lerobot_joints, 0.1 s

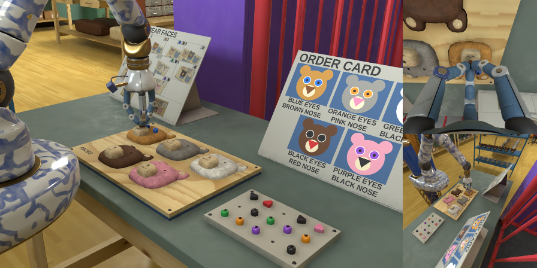R joints -3 32 15 109 -13 40 -36, 486 112 74, 1 -1 -100, 48 88 0, 4, tips 0 -8 147, 10 6 147, -8 5 147. Torso joints 580. Base. Camera -158 -793 488, 64 66 -38, 72 -69 0
{"j1.pos": -2.9, "j2.pos": 31.7, "j3.pos": 15.1, "j4.pos": 109.2, "j5.pos": -13.1, "j6.pos": 40.2, "j7.pos": -35.6, "grip.pos": 3, "thumb_x.pos": 0.0, "thumb_y.pos": -8.5, "thumb_z.pos": 147.2, "index_x.pos": 10.1, "index_y.pos": 5.8, "index_z.pos": 146.8, "middle_x.pos": -8.3, "middle_y.pos": 4.8, "middle_z.pos": 147.5, "t1.pos": 580.0, "forward.pos": 0.0, "left.pos": 0.0, "turn_left.pos": 0.0}

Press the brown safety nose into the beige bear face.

{"j1.pos": -3.3, "j2.pos": 32.9, "j3.pos": 14.8, "j4.pos": 109.3, "j5.pos": -13.5, "j6.pos": 39.1, "j7.pos": -35.2, "grip.pos": 0, "thumb_x.pos": 0.0, "thumb_y.pos": -3.3, "thumb_z.pos": 144.1, "index_x.pos": 3.1, "index_y.pos": 1.8, "index_z.pos": 142.8, "middle_x.pos": -0.3, "middle_y.pos": -0.2, "middle_z.pos": 142.5, "t1.pos": 579.2, "forward.pos": -0.1, "left.pos": 0.0, "turn_left.pos": 0.0}
